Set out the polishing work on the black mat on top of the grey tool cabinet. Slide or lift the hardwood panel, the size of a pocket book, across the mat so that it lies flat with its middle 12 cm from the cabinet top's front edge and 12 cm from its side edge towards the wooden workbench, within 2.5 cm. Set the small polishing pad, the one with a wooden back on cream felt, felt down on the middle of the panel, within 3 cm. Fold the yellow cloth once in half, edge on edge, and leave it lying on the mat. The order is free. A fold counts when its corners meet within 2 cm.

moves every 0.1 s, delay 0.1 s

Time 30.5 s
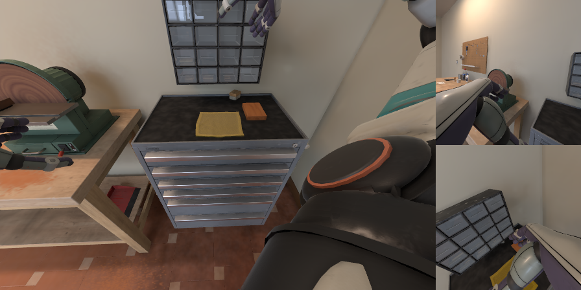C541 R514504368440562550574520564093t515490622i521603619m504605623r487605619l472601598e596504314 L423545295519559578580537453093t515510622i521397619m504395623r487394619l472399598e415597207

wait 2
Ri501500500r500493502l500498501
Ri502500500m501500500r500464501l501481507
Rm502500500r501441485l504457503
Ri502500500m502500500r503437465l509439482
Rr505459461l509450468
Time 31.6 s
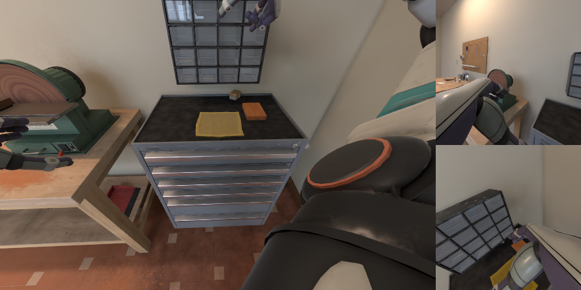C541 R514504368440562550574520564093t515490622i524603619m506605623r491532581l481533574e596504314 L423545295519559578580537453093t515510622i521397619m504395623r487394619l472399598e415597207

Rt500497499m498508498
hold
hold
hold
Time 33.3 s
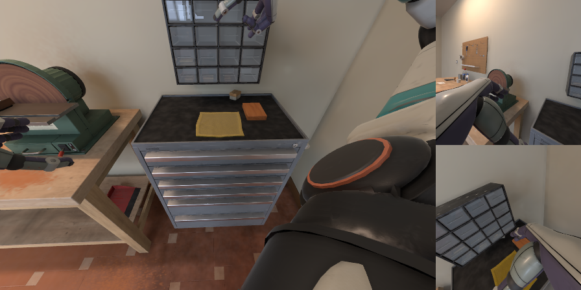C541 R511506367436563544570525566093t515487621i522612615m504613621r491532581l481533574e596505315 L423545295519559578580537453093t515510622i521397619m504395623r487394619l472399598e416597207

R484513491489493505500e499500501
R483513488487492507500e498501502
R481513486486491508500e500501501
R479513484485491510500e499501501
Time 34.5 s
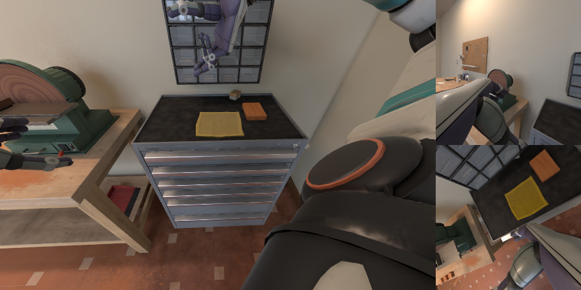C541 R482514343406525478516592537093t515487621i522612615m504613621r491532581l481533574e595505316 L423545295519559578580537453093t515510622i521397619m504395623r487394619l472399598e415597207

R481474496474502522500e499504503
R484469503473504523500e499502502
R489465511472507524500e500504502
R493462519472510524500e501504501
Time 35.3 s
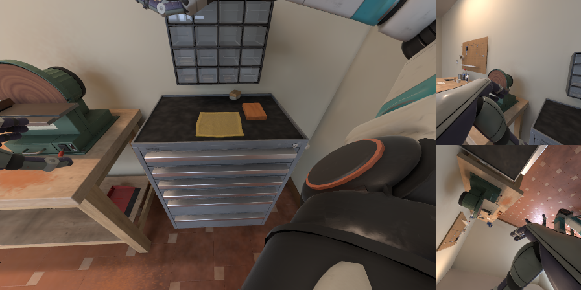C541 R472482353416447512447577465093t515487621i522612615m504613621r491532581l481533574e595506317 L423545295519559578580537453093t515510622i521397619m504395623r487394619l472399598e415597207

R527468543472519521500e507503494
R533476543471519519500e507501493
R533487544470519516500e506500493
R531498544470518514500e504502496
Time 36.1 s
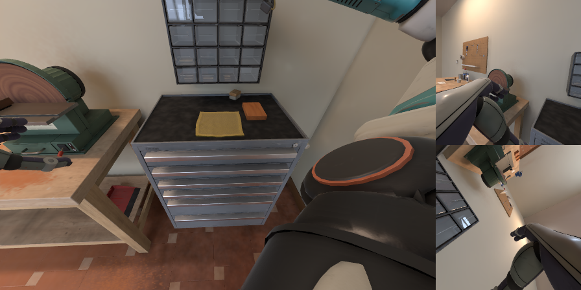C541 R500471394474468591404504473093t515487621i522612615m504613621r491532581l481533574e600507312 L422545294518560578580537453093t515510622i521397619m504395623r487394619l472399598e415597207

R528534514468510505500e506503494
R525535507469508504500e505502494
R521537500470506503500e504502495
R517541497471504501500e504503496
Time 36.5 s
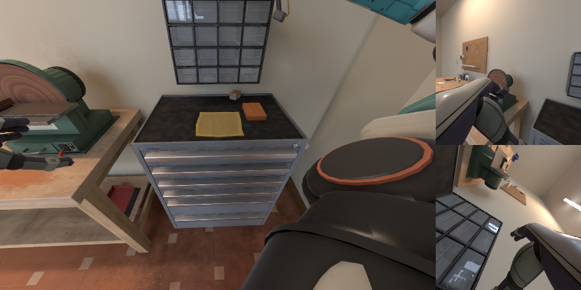C541 R513488401489514598401487491093t515487621i522612615m504613621r491532581l481533574e602508309 L423545295519560578580537453093t515510622i521397619m504395623r487394619l472399598e415597207

R515546495472503499500e503502497
R514549493473501497500e502501498
R513551492474500495500e501500499
R513552492476499494500
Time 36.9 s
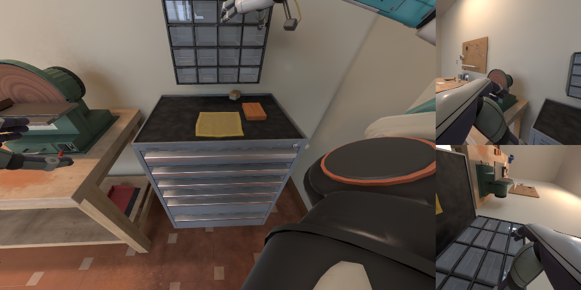C541 R520510398494554584401487501093t515487621i522612615m504613621r491532581l481533574e604509307 L423545295519559578580537453093t515510622i521397619m504395623r487394619l472399598e415597207

R513552491478498495500e500501500
R513548489480497495500e499499500
R513542488482497496500e499499501
R511536488484497497500e499500502
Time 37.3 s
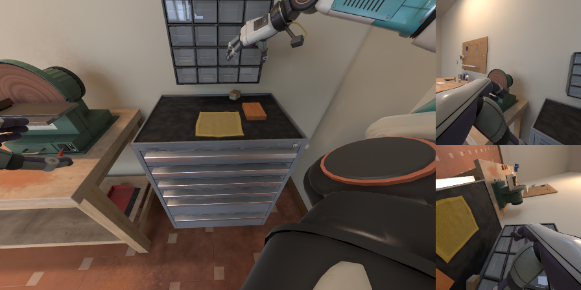C541 R525531394497577564400495502093t515487621i522612615m504613621r491532581l481533574e604509307 L423545295519560578580537453093t515510622i521397619m504395623r487394619l472399598e415597207

R510530489486497498500e499501502
R509524490488497498500e499501502
R507519491490498499500e499500501
R505514492493498499500e499500501
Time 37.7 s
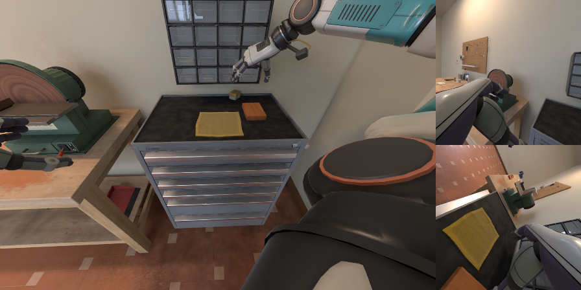C541 R531548388498591542400499497093t515487621i522612615m504613621r491532581l481533574e604510307 L423545295519560578580537453093t515510622i521397619m504395623r487394619l472399598e415597207

R504509495495499499500e500500500
R503505497
R501502498499500500500
hold
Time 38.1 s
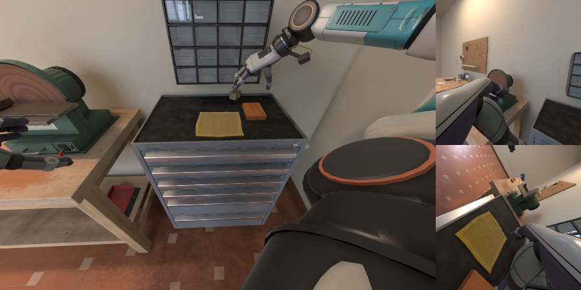C541 R533553385499594534400500495093t515487621i522612615m504613621r491532581l481533574e604509307 L423545295519559578580537453093t515510622i521397619m504395623r487394619l472399598e415597207

hold
hold
Rt500503501i502491504m502492502r500499497l501499497
hold
Rl501500497
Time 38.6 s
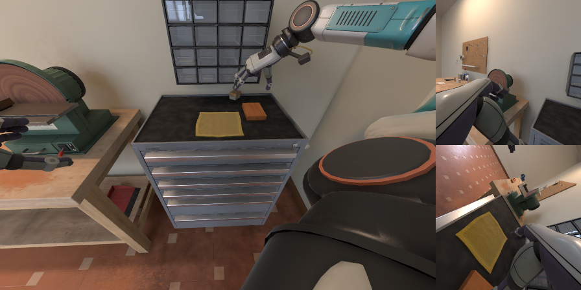C541 R532553385498594534400500495093t515487621i522611616m504612621r491532581l481533574e604509308 L423545295519559578580537453093t515510622i521397619m504395623r487394619l472399598e415597207

hold
hold
hold
hold
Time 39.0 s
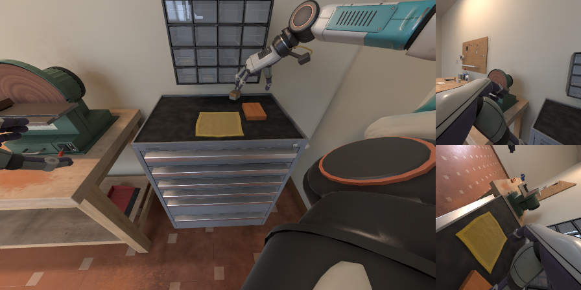C541 R532553385498594534400500495093t515490622i524603619m506606623r491531578l482532571e604509308 L423545295519559578580537453093t515510622i521397619m504395623r487394619l472399598e415597207

hold
R500499500
Rt500497499i498508496m498508498
hold
Ri498508497
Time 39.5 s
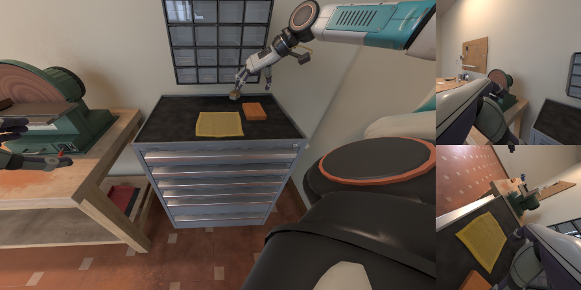C541 R532552385498594534400500495093t515489622i524604619m506607623r491531578l482532571e604509308 L423545295519559578580537453093t515510622i521397619m504395623r487394619l472399598e415597207

Ri499502499
hold
Ri500501500
Ri500501500
hold
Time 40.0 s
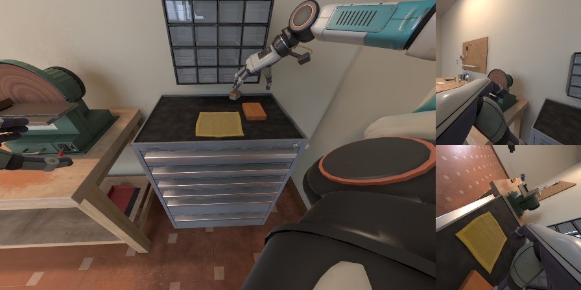C541 R532552385498594534400500495093t515487621i522612615m504613621r491531578l482532571e604509308 L423545295519559578580537453093t515510622i521397619m504395623r487394619l472399598e415597207

hold
hold
R503505505
R507511510
R510518517
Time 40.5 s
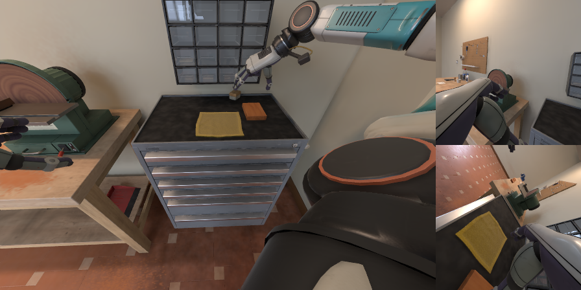C541 R533553386498594534400500495093t515487621i522612615m504613621r491531578l482532571e604510308 L423545295519559578580537453093t515510622i521397619m504395623r487394619l472399598e415597207

R513523522
R515527526
R516529528
R515528526
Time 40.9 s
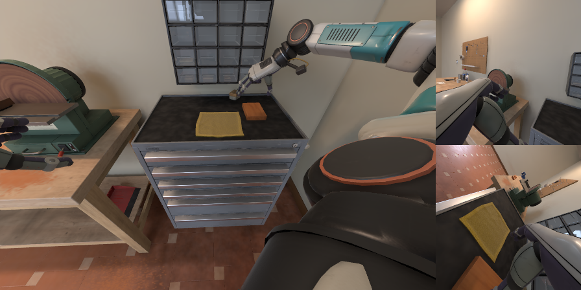C541 R538563396498594534400500495093t515487621i522612615m504613621r491531578l482532571e602516313 L423545295519559578580537453093t515510622i521397619m504395623r487394619l472399598e415597207

R514524523
R511517517
R507512511
R503505505
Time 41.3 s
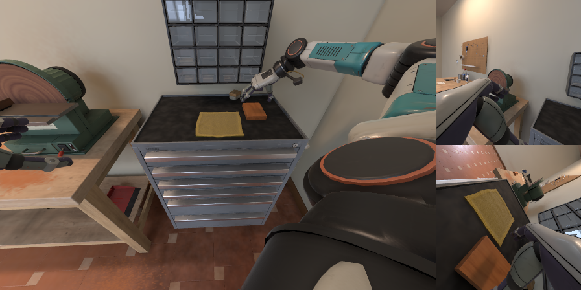C541 R544573405498594534400500495093t515487621i522612615m504613621r491531578l482532571e598523319 L423545295519560578580537453093t515510622i521397619m504395623r487394619l472399598e415597207

R501501501
hold
hold
R499506502500499500500
R499514504
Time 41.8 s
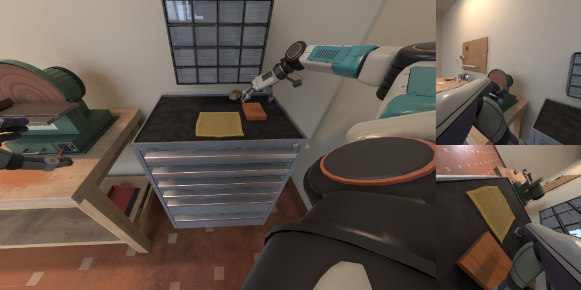C541 R545576407498594534400500495093t515487621i522612615m504613621r491531578l482532571e597524320 L423545295519559578580537453093t515510622i521397619m504395623r487394619l472399598e415597207

R499520505
R499522506
R499522507
R499520507
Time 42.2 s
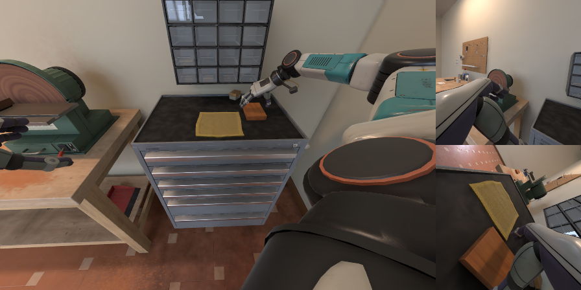C541 R544584410498594534400500494093t515487621i522612615m504613621r491531578l482532571e595527323 L423545295519559578580537453093t515510622i521397619m504395623r487394619l472399598e415597207

R500515505
R500511504
R500506502
hold
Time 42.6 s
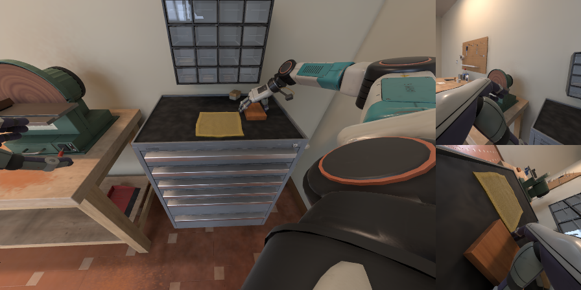C541 R544590412498594534400500494093t515487621i522612615m504613621r491531578l482532571e592531325 L423545295519560578580537453093t515510622i521397619m504395623r487394619l472399598e415597207

hold
R501499500t501506501i502490504m502490502
R501497500t501509501i502487505m502487502
R500497500
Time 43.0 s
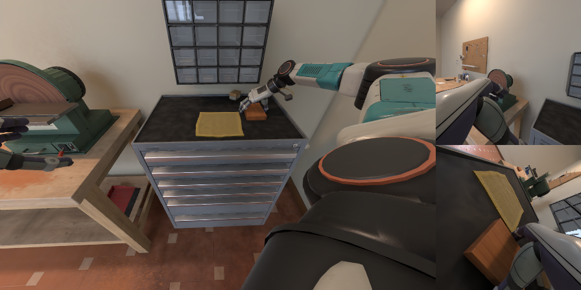C541 R544591412498594534400500494093t515489621i523607618m505609622r491531578l482532571e592531325 L423545295519559578580537453093t515510622i521397619m504395623r487394619l472399598e415597207

R500497500t500507501i501498501
R499490498t500501500i500502499m500495500
R496482495m500495500
R482481490
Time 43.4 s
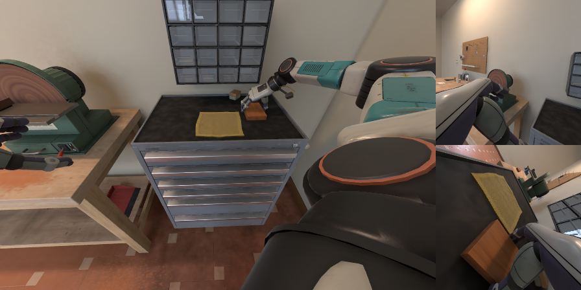C541 R544588412498594534400500494091t515494622i524603619m506599623r491531578l482532571e592530325 L423545295519560578580537453093t515510622i521397619m504395623r487394619l472399598e415597207

R467486487m500495500
R457492486m500495500
R453497485m500495500
R451499484m500495500
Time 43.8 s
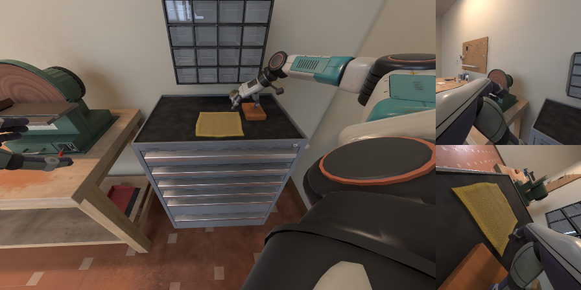C541 R529583406498594534400500494089t515494622i524604619m506593623r491531578l482532571e593529324 L423545295519559578580537453093t515510622i521397619m504395623r487394619l472399598e415597207

R451499484m501495500
R452499484m501495500
R452499485m500495500
R452499484m500495500
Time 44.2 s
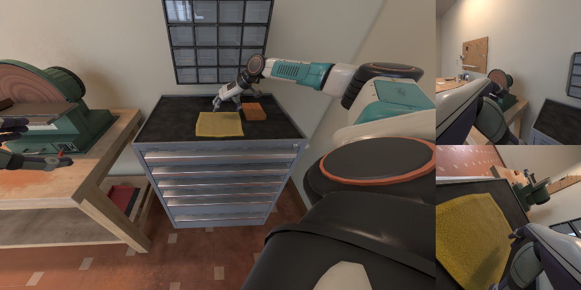C541 R510583400498594534400500494086t515494622i524604619m506588623r491531578l482532571e589533328 L423545295519560578580537453093t515510622i521397619m504395623r487394619l472399598e415597207

R451499484m500495500
R451499484m500495500
R452499485m500495500
R452499485m500495500
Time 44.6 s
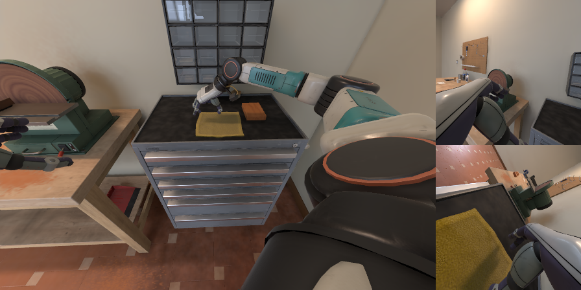C541 R485582392498594534400500494083t515494622i524604619m506581623r491531578l482532571e579542334 L423545295518560578580537453093t515510622i521397619m504395623r487394619l472399598e415597207

R452499484500501500500m500495500
R452500484m500495500
R452500484m500495500
R453500485m500495500e462509509
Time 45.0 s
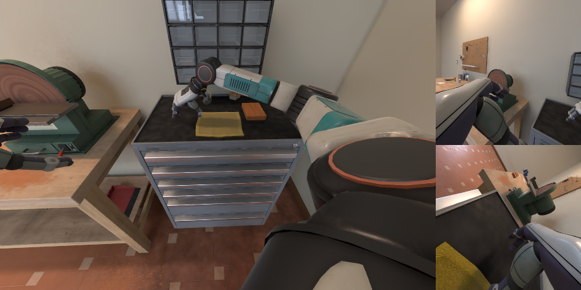C541 R464582385499594534400500495080t515494622i524604619m506575623r491531578l482532571e564550340 L423545295518560578580537453093t515510622i521397619m504395623r487394619l472399598e415597207

R456502486m500495500
R470509490m500495500
R486517494m500495500
R496516498m500495500
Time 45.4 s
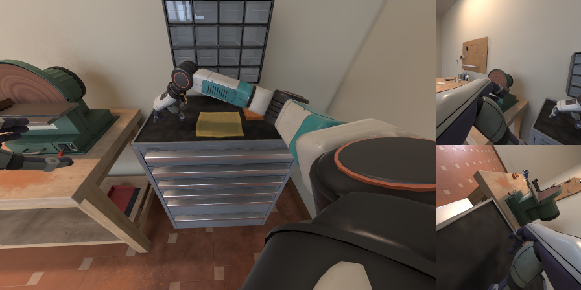C541 R449584380499594534400500495077t515494622i524604619m506570623r491531578l482532571e549554343 L423545295519559578580537453093t515510622i521397619m504395623r487394619l472399598e416597207

R499511499m500495500
R500506499m500495500
Rm500495500
Rm500495500
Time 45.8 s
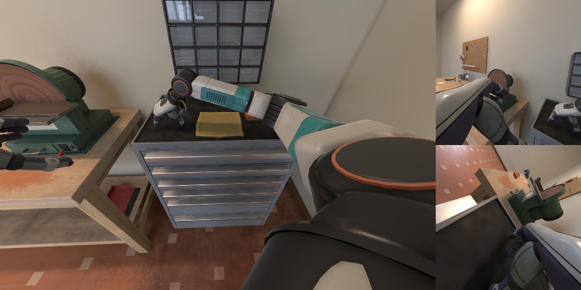C541 R447590380499594534400500495074t515494622i524604619m506563623r491531578l482532571e548556342 L423545295519559578580537453093t515510622i521397619m504395623r487394619l472399598e416597207

Rm500495500
Rm500495500
Rm500495500
Rm500495500
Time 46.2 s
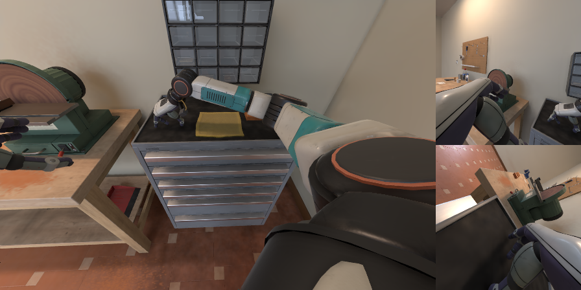C541 R447590380499594534400500495071t515494622i524604619m506557623r491531578l482532571e548556342 L423545295519559578580537453093t515510622i521397619m504395623r487394619l472399598e415597207

Rt500502500i500499500m500498499
Rt500516501i500493502m499494497r500500498l501500499
Rt500502500i500499500m500498500r500500499l501500500
Rt500503500i500497501m500498501
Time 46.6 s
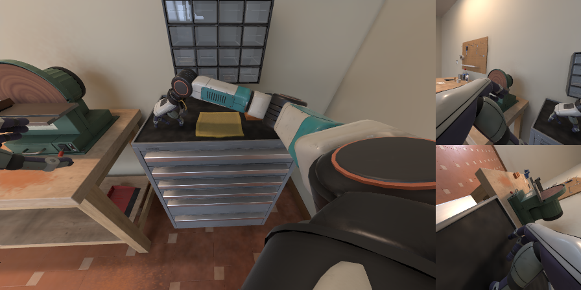C541 R447590380499594534400500495059t515502622i524600620m506552621r491531578l482532570e548556342 L423545295519559578580537453093t515510622i521397619m504395623r487394619l472399598e415597207

Rt500501499
hold
Rt500504500
Rt500504500
Rt500504500
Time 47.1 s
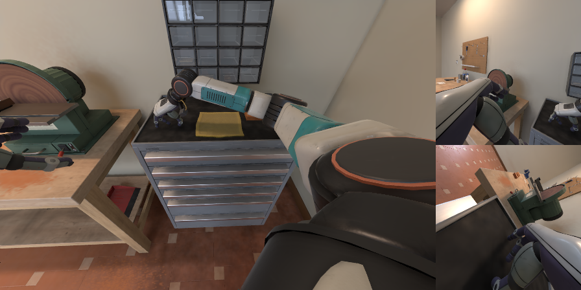C541 R447590380499594534400500495056t515504622i524599620m506551623r491531578l482532570e548556342 L423545295519559578580537453093t515510622i521397619m504395623r487394619l472399598e415597207

Rt500505500
Rt500504500
Rt500504500
Rt500505500
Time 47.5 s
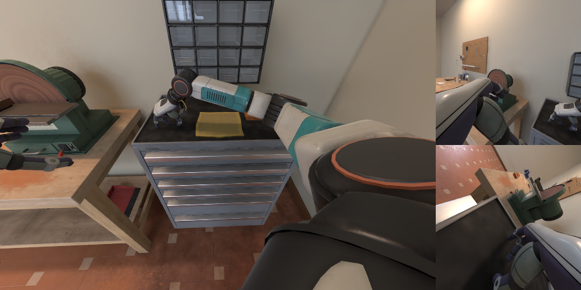C541 R447590380499594534400500495050t515510622i524599620m506551623r491531578l482532570e548556342 L423545295519559578580537453093t515510622i521397619m504395623r487394619l472399598e415597207

Rt500505500i500503499
Rt499505500i500504499
Rt500505500
Rt500505500
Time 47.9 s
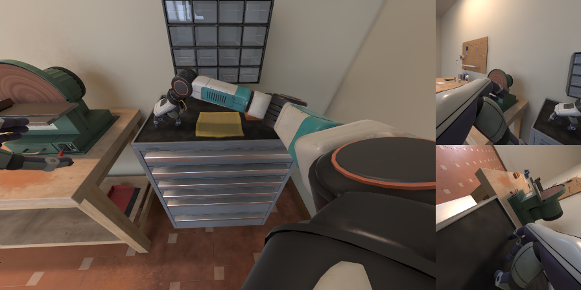C541 R447590380499594534400500495046t515514622i524600620m506551623r491531578l482532570e548556342 L423545295519559578580537453093t515510622i521397619m504395623r487394619l472399598e415597207

Rt500504500i500501500
Rt500504500
Rt498494500i498506497m499504500
Rt497487500i498508497m498506501
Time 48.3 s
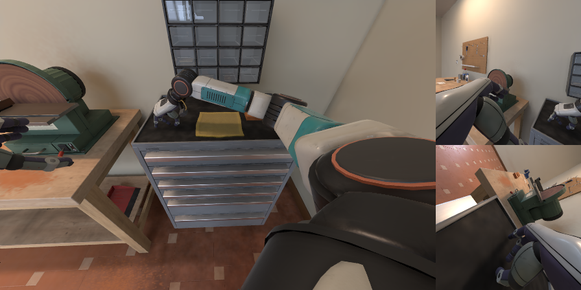C541 R447590380499594534400500495042t515520622i524603619m506551623r491531578l482532570e548556342 L423545295519559578580537453093t515510622i521397619m504395623r487394619l472399598e415597207

Rt497485501i499508497m499506501
Rt498487501m499509502
Rt498487500m500513504
Rt498488499m500513503
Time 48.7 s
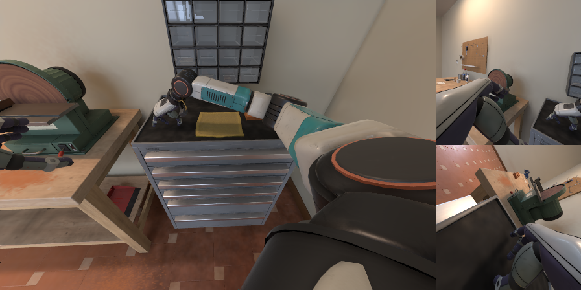C541 R447590380499594534400500495063t512506623i522611616m505558624r491531578l482532570e548556342 L423545295519559578580537453093t515510622i521397619m504395623r487394619l472399598e415597207

Rt498489499m500513503
Rt499489498m500511501
Rt499492498m500511500
Rm500510500
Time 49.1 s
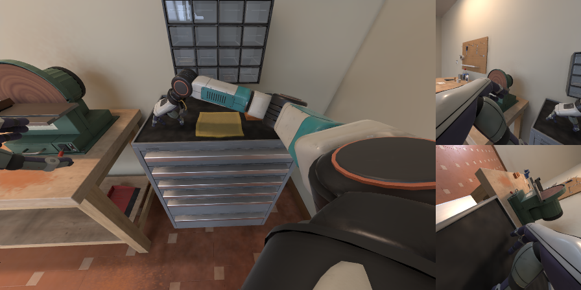C541 R447590380499594534400500495085t510492622i522612616m505574628r491531578l482532570e548556342 L423545295519559578580537453093t515510622i521397619m504395623r487394619l472399598e415597207

Rm500511500
Rm500511499
Rm500510499
R500499500m500510498
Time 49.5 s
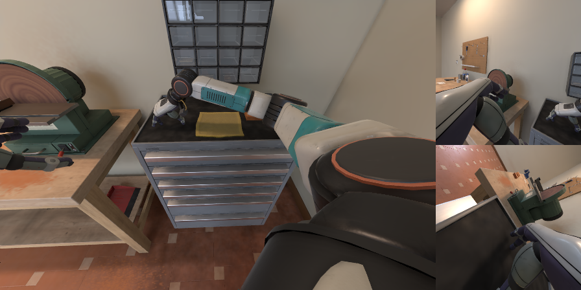C541 R447590380499594534400500495093t509488620i522612616m504587628r491531578l482532570e548556342 L423545295519559578580537453093t515510622i521397619m504395623r487394619l472399598e415597207

R500492500m500511498
R501482500m500510498
R510475502m500511497
R522473505m500510497
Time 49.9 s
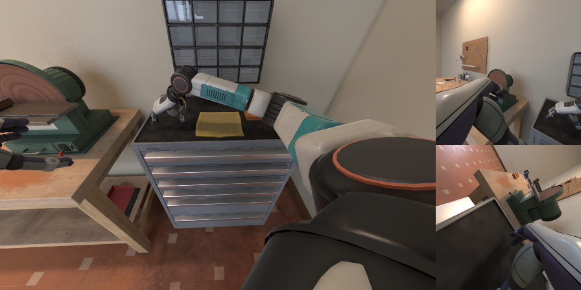C541 R447586380498594534400500495093t509488620i522612616m504600626r491531578l482532570e548555343 L423545295519560578580537453093t515510622i521397619m504395623r487394619l472399598e416597207

R535479509m500510497
R545490512m500507497
R549497513
R550498513
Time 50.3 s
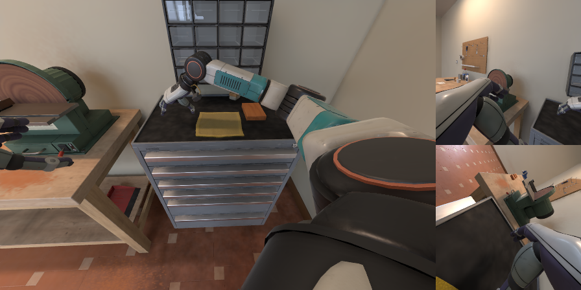C541 R462578384498594534400500495093t509488620i522612616m504612622r491531578l482532570e560550341 L423545295519559578580537453093t515510622i521397619m504395623r487394619l472399598e416597207

R550497513
R549497513
R549498513500499500500
R549498513
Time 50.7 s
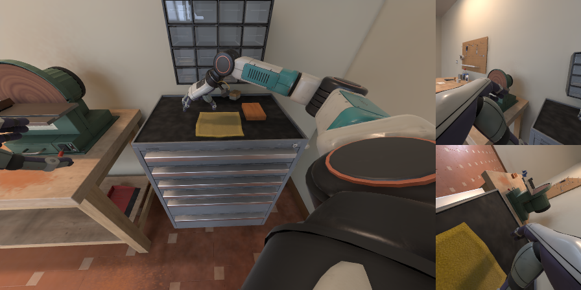C541 R484577390498594534400500495093t509488620i522612616m504613621r491531578l482532570e577542335 L423545295519559578580537453093t515510622i521397619m504395623r487394619l472399598e415597207

R549497513
R549497513
R550498513
R550498513
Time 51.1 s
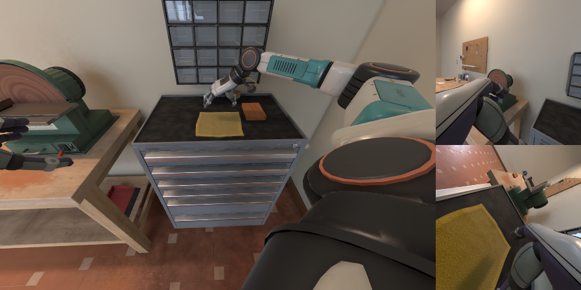C541 R505576396498594534400500494093t509488620i522612616m504613621r491531578l482532570e589533328 L423545295519559578580537453093t515510622i521397619m504395623r487394619l472399598e415597207

R549498513e513487488
R549498513e511492489
R547497512
R544498511
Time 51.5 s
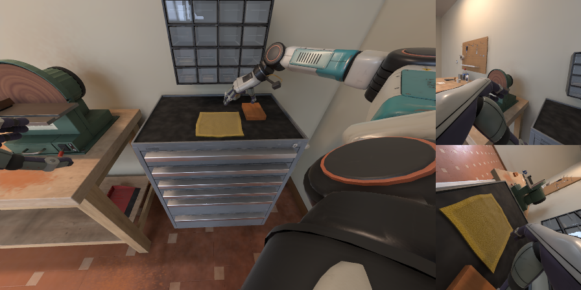C541 R527575402497594534400499494093t509488620i522612616m504613621r491531578l482532570e595526322 L423545295519560578580537453093t515510622i521397619m504395623r487394619l472399598e415597207

R535498509
R525498506
R513499503
R504500501
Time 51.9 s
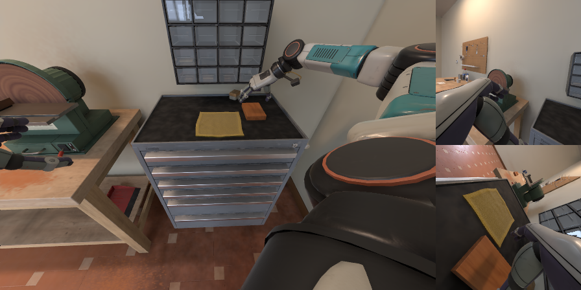C541 R543574406497594534400499494093t509488620i522612616m504613621r491531578l482532570e597524320 L423545295519559578580537453093t515510622i521397619m504395623r487394619l472399598e415597207

hold
hold
R500507501500499500500
R500514503
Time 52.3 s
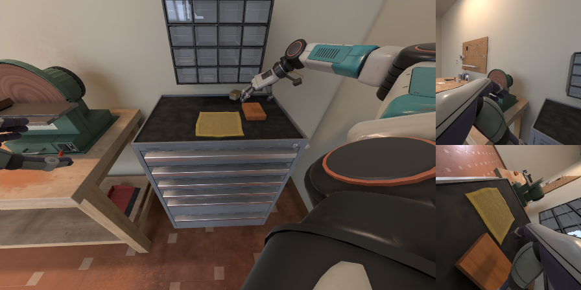C541 R544574407498594534400500494093t509488620i522612616m504613621r491531578l482532570e597524320 L423545295519559578580537453093t515510622i521397619m504395623r487394619l472399598e415597207

R500520506
R501522507
R500521507
R500519506
